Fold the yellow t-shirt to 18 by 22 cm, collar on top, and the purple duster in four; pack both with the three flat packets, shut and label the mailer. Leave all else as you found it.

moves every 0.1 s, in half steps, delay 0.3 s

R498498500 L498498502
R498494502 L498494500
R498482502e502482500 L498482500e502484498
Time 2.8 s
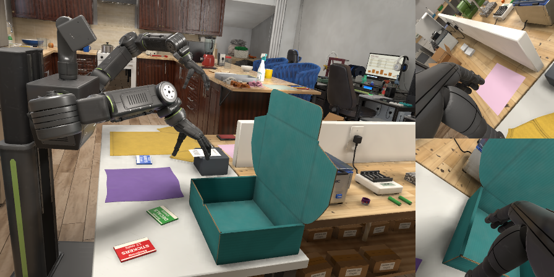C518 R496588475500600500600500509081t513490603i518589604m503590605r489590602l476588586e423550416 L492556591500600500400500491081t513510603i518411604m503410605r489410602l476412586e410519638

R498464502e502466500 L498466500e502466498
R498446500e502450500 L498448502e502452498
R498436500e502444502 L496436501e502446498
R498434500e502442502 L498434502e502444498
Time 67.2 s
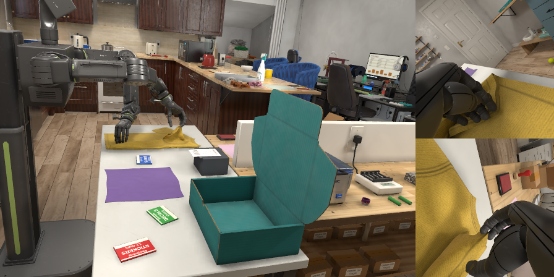C518 R470609621514588455583515554041t512513605i517566605m503566605r489566602l476568592e433541557 L407627594497590457505543590000t511442596i518462603m504467601r490462602l477461591e391543679

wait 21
R495500507498500500500
R491502517496500499500t500498500i500501500m500502500r500502500l500502499
R487508528492498499500e485520538
R483512537490496498500t500497500i500503500m500503500r500503500l500503500e479536545 Le502502498
R480518539490496498500i500502500e477546549
R481522537490498498500t501498500i500503500m500502500r500502500l501502500e473552546
R482528533490498498500m500502500r500502500e471556547
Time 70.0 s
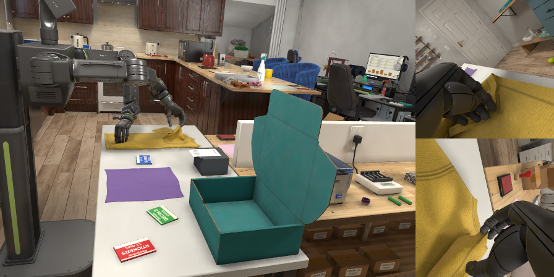C518 R469609624514587452583516554043t512511605i517567605m503567605r489568602l476569591e431543562 L406627594497590457505543590000t511442596i518462603m504467601r490462602l477461591e391543679

R484534530490498498500t500498500l500501500e467554545
R488532522l500501500e471544533
R491524515494498497500
hold
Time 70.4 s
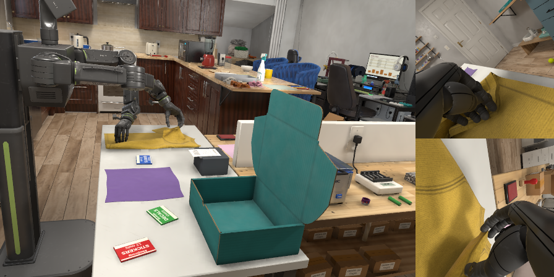C518 R467613630515584448582518554048t513509605i518570605m503569605r489570602l477572592e428549568 L407627594497590457505543590000t511442596i518462603m504467601r490462602l477461591e391543679

R496506501
hold
hold
hold
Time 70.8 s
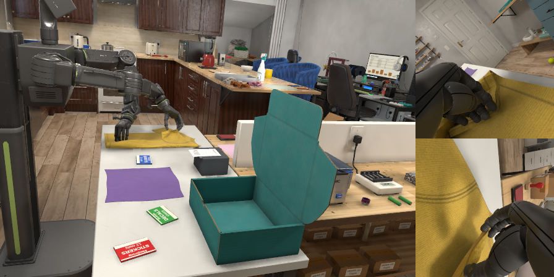C518 R465617633517582445582520554050t512508605i518570605m503570605r489571602l477573592e424555573 L407627594497590457505543590000t511442596i518462603m504467601r490462602l477461591e391543679

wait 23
Rt500499500i500502501m500498499
Rt500494500i498508501m500486493r500492499l500497500
Rt500487500i496514500m501472479r501473486l503478497
Rt500484499i495515498m502471466r502464465l506462482
Rt500487498i497511497m503481466r502473459l505465465
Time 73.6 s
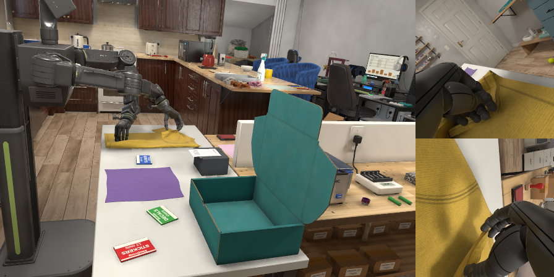C518 R465617633517582445582519554050t512507605i517573606m503566603r489569602l477572592e424555573 L407627594497590457505543590000t511442596i518462603m504467601r490462602l477461591e391543679

Rl503481464
Rm500498491l501497478
Rm500500497l499502492
Ri500503499r500500498l500501496
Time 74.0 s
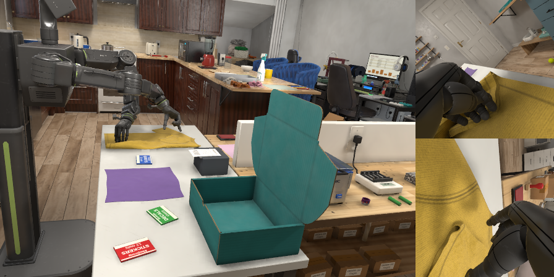C518 R465617633517582445582519554058t512491604i513587604m505537568r491534565l483532567e424555573 L406627594497590457505543590000t511442596i518462603m504467601r490462602l477461591e391543679

Rm500500499r500500498l500501497
Rr500500497
Rl500500499
hold
hold
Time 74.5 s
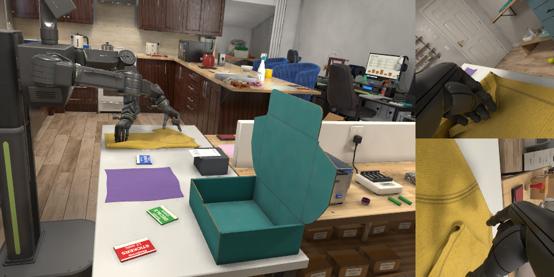C518 R465617633517582445582519554060t512489603i513588604m505537563r492533557l482533551e424555573 L407627594497590457505543590000t511442596i518462603m504467601r490462602l477461591e391543679

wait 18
R499484496 L496498497
R500470492502500500500
R499458482507498503500 L493496497502496500500
R500452469515496507500 L491496496502494500500
R501452453521494510500e549458414 L487498495500490500500
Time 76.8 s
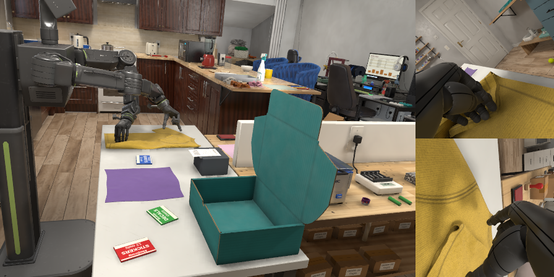C518 R465616633517582445582519554060t512489603i513588604m505537562r492533556l482533550e424555573 L406627594497590457505543590000t511442596i518462603m504467601r490462602l477461591e391543679

R501454439526494511500e551444400 L485498495500488500500
R500458425528494513500e546434385 L484498497500488500500e485514517
R497464416530494514500e538440373 L482498497500488500500e480518521
R495468409530494516500 L482500497500488500500e475526524
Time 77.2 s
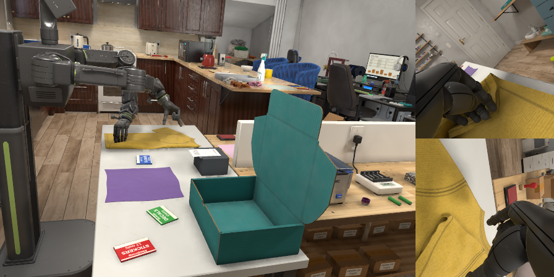C518 R465609629516587452580517558060t512489603i513588604m505537562r492533556l482533550e430550565 L405627594499591458501542591000t511442596i518462603m504467601r490462602l477461591e390544680

R495472409530492516500 L483500495500488500500e473530525
R494476413528490513500 L485500495500488500500e473530523
R495478416524488513500 L486500497500488500500e474528521
R493478417522486510500 L486500497500488500500
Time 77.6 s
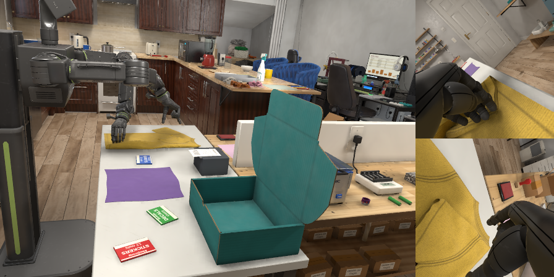C518 R465603615510595470576512564060t512489603i513588604m505537562r492533556l482533550e437539539 L402627593502591458494542590000t511442596i518462603m504467601r490462602l477461591e385548685

R493480417521486510500 L485498495500490500500
R492482415521486510500 L485500495500490500500
R492484415521486510500 L487498495500490498500
R492486421519486508500 L488500498500490498500
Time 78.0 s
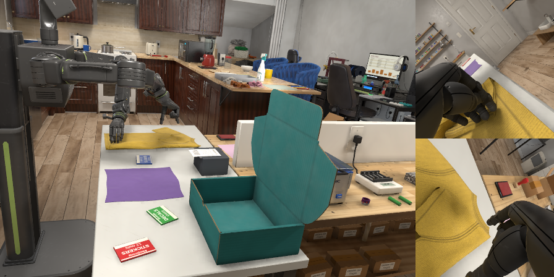C518 R464600603506598482571508570060t512489603i513588604m505537562r492533556l482533550e438539523 L401627593505591458488542590000t511442596i518462603m504467601r490462602l477461591e382552688

R493488429517488507500 L488500498500490500500
R494492444513490507500
R496494457511494504500 L494500499500494500500
L494500499
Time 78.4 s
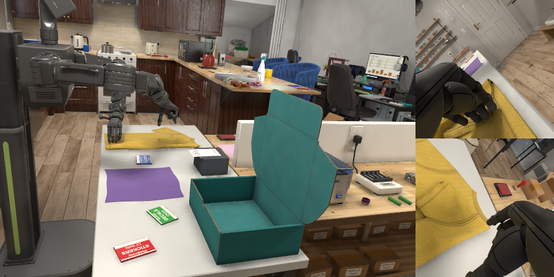C518 R463598589502600495564502577060t512489603i513588604m505537562r492533556l482533550e432540500 L398627592507591459483542589000t511442596i518462603m504467601r490462602l477461591e376558692

R496498487
hold
hold
hold
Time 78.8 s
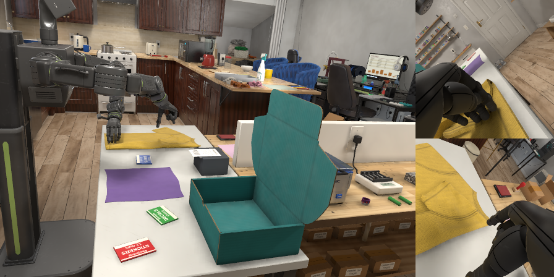C518 R463597584501600500562499579060t512489603i513588604m505537562r492533556l482533550e429541494 L398627592508591459481542589000t511442596i518462603m504467601r490462602l477461591e374560693

hold
hold
hold
R498500502
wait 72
R490498498500494500500t500502500i500499500 L498482502504500501500
R481498494500488500500t500504501i500497501 L497464506510500502500t508480483i497518490m500504498
R463498489500484500500 L499452516514502503500t506490492i498512494m500500501r500498500l500497501
R452500487500480500500t500504501i500498500 L502450531516504503500t503506503i499503499m500495503r500497500l499497500
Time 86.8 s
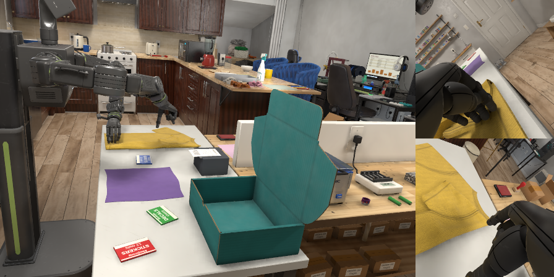C518 R463597584500600500562500579060t512489603i513588604m505537562r492533556l482533550e429541493 L398627592508591459481542589000t511442596i518462603m504467601r490462602l477461591e373560693

R441502487500480500500t500508502i500496501 L509454550516506503500t501525508i499493501m499490503r500491500l499488501
R436502486500480502500t500504501i499500500 L515460570514506503500t501523508i500495501m499490503r500495500l500496500
R437502488500480502500t501507501i500498500 L524466580514506503500t500527508i501491501m499484504r500493500l501493500e505366483
R441504491500482500500t501522501i501481502m500500498r500501498l500500498 L527470582512504502500t500531509i501486501m498480505r500492500l501494499e485400495
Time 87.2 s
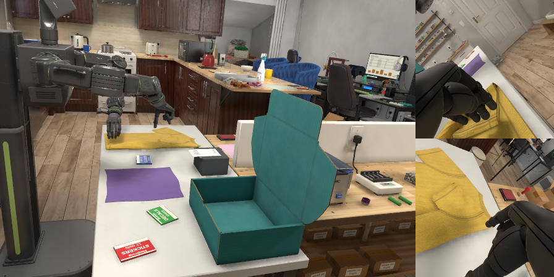C518 R457597582501600500554500584053t512494604i513583606m505537562r492533556l482533550e426541490 L398620596507594465481535592000t512443597i518460605m504466602r490460602l476458592e376545693

R442504493500484500500t500500499i500501499m499500500r500501500l501500500e490496486 L531474585512506502500t499525510i502491501m498487505r500498500l501498500e468436510
R438506494500482500500t500496498i500503498m500500501 L535480596514506503500t498530511i503485502m497483506r500495500l500494500e453464524
R434506496500480500500t499492498i499509497m500500501r500500501l500500501 L539484607518506503500t498527511i503486503m498486506r500499500l500498500e453478524
R429506497500480500500t500498499i500505498 L543490608518506503500t498530509i503483503m498485505r500493500l500493500e459484521
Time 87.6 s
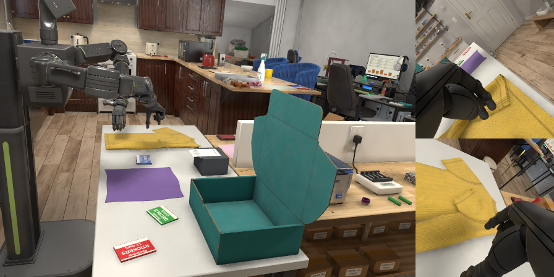C518 R448598580500600500546500589041t513503606i513577607m505537562r492533555l482533550e424541487 L401615606505595471483530594000t512445595i518461602m504467598r490452602l477450592e376530692

R429508501500478502500t500503500i500501498 L544492602518506503500t497531508i503482504m498482505r500493500l500493500e473492513
R428510507500476502500t500506501i500501500 L546494590514508503500i502487502e481506513
R426512515500474502500t500516500i500492501m500500498r500500498l500500498 L548496582512510502500t500510500i500495501m500492501e488520512
R421514528500472500500t500502500i500504499m500500499r500499500l501500500 L548500578510512502500t501503499i499499500e494534511
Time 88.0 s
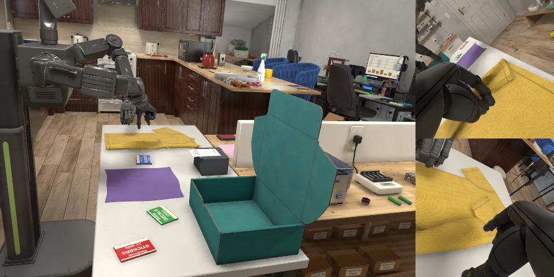C518 R437599580501600500535500594042t512502604i513576607m505537563r492534556l482533550e422541484 L409612625503598479487522597002t511465604i521448603m502452603r489446602l477444592e367525696

R419516542500472500500t500501499i500498498m500500501r500500501 L549502574508512500500i498500500r500499500e496536509
R414520555500470500500t500496500i500499498m500500501r500500501 L549502572508510500500i498501500m501500500e503542507
R413522563500470500500t500501500i500494499 L552502571508510500500t501499500e507544503
R411524571500470502500t500508500 L553502567508510500500i498501501e514542499
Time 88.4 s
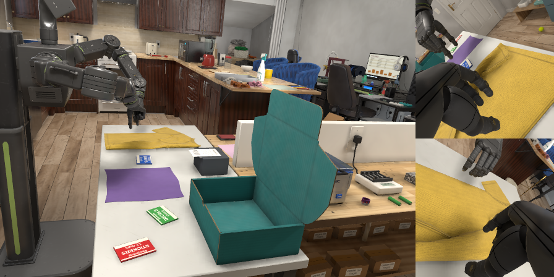C518 R425601583500600500521500598032t513511605i513575607m505537561r492533555l482533549e425543487 L417611638501599485492515598028t510481605i521440605m502441605r489442602l477440592e365529698

R413524575500470502500t501520497i501486499m500500498r500500498l500500498 L553504563508512500500t501499500e526538491
R416526578502472500500t500501500i500498500m500500501r500500499l499500500 L552504557508512500500
R420528577502472500500t500499500i500496500m500500501r499500500 L554504551508512500500t501500500m501500501
R427530574502474500500i499500500m500500501r500500501l500500501 L553506544508510500500
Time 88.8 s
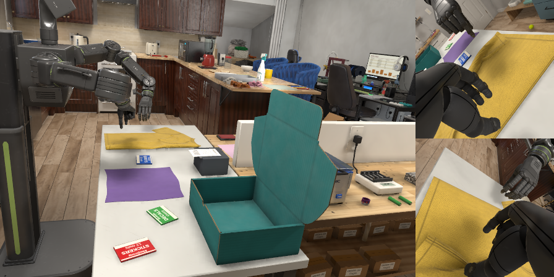C518 R413605592500600500506500600031t513511605i513571606m505537562r492534556l483533550e431545498 L424612649500599488498512599027t511481605i519441605m503441605r489441602l477440592e366534699

R432532571502474500500t500501500i500495500 L551510540508510500500
R438536572504476501500t500507499i500492499m500500499 L552518536508510500500
R440538570504478501500t500500501i500499500 L549524532506510499500
R447538565504480501500t500503500i500496500 L546528527506510499500
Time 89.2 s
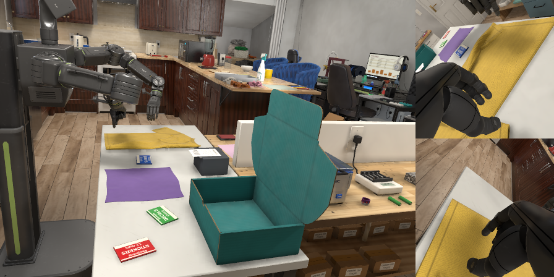C518 R400609604500600499490501600023t513516604i513565606m505537563r491534555l482533550e436551516 L433613658499600492504508600026t512480605i518441606m503441605r489441602l477440592e372538696

R456534559502482500500t501513497i502486497m500500498r500500498l500500498 L539528520506510499500
R467528547502486500500t500502500i500498500m500500501r499500500l501500500 L530524514
R475520534m500500501r500500501 L521516508504504499500
R485512517502496500500r500500501l500500501 L511508504
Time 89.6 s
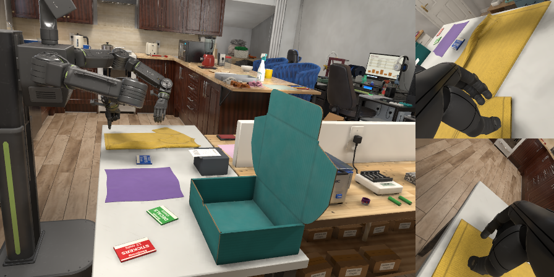C518 R389616618500600501476499597017t513519604i513560605m505536562r492534555l482533550e436558536 L443617665499600496511504599026t512480605i518441606m504441605r489441602l477440592e382544688

L504502501502502498500
R498500502 L500500498
hold
hold
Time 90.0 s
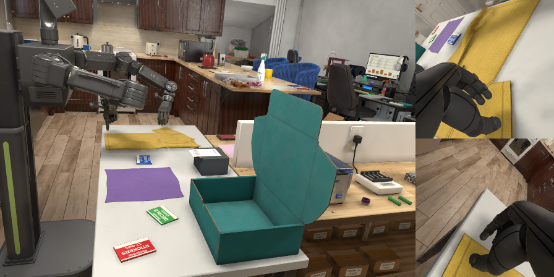C518 R386620623499600501471499596013t513521604i513558605m505536562r492534556l482533550e435560541 L446620667499600498513503599026t512480605i518441606m504441605r489441602l477440592e385547685

hold
hold
hold
R501500496 L499496496
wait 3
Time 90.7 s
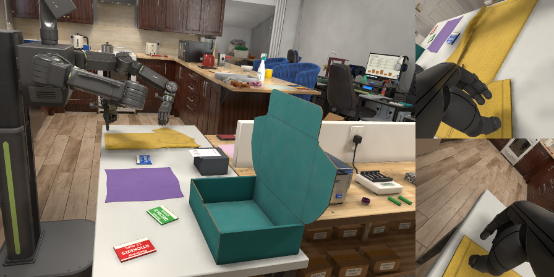C518 R385620623499600501471498596015t512520605i513558605m505537562r492534556l482533550e435560541 L446620667499600498514502599026t512480605i518441606m504441605r489441602l477440592e386547685

R498504498 L496504497
R496510499 L496510497500502500500
R496518499 L495520495500504500500
R494526499 L495526493500506500500
R494532499 L495530493498506500500
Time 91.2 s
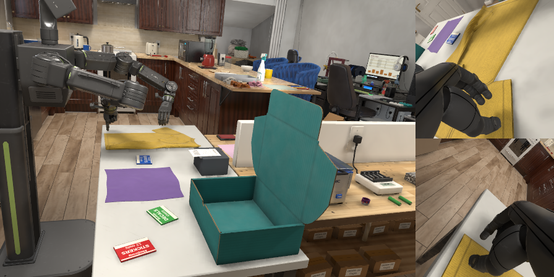C518 R386620623499600501471498596015t512520605i513558605m505537562r492534556l482533550e435560541 L446620666499600498514502599026t512480605i518441606m504441605r489441602l477440592e386547685

R494532501498500500500 L495530495498506500500
R496526501 L495524495
R496518499 L495518495500504500500
R496510499
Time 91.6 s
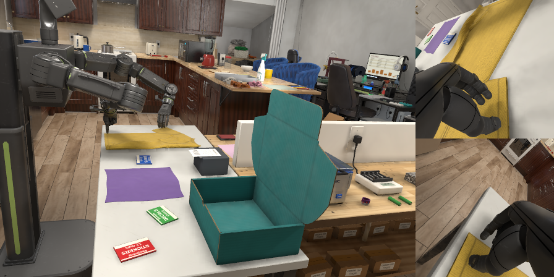C518 R385624623499600501471498596015t512520605i513558605m505537562r492534556l482533550e435563541 L446624666499600498517502599026t512480605i518441606m504441605r489441602l477440592e387550684

hold
Lt501499500
Lt501498499
hold
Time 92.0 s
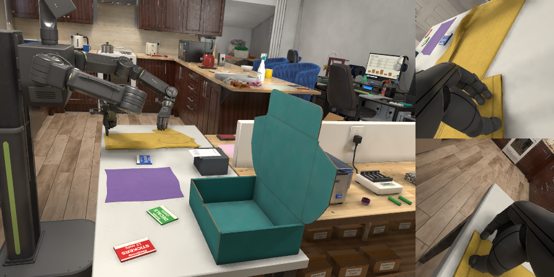C518 R385627624499600501471499596015t512520605i513558605m505537562r492534556l482533550e434565542 L446627665499600497519503598027t512481605i518441605m504441605r489441602l477440592e387552682

Rt502500500
Lt501498500
R500502498t501505499i500497499 Lt501498500i500502500m500501500r500504500l500504500
R501502496t502513497i501489497m500500498r500500498l500500499 L497504495t501490498i499506498m500503499r500507500l500506500
R501502494t502520494i502482494m500500497l501500498 Lt502483495i499510497m500505498
R501502492t502519494i502483494r500500497 L495504493t502481494i499511497m500506498l500504500
Ri502489496m500500497l501500498 L495502493t501487496r500502500
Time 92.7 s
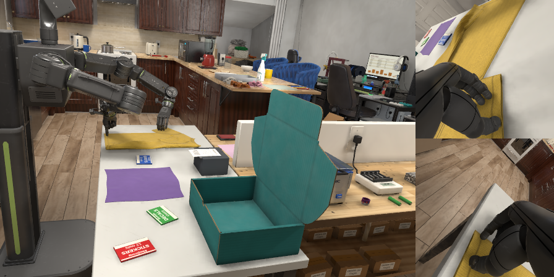C518 R385627624499600500471500596015t512520604i513558605m505537562r492534556l482533550e434565542 L446627665499600497519503598025t512480604i518442605m504442605r489441602l477440592e388552682

R500500492t501511497m500500497r500500498l501500498 L495498493i500505499m500503500r500502500l500502500
Ri502490496r500500498 L497498493t500494499i500505499m500503500r500503500l500503500
R500500492t501512496i501488496m500500497r500500498l500500498 L497500493t501494498i500506499m500503500r500503500l500503500
R501498492i502487495r500500498l500500498 L497500493t501493498m500503500r500503500l500503500
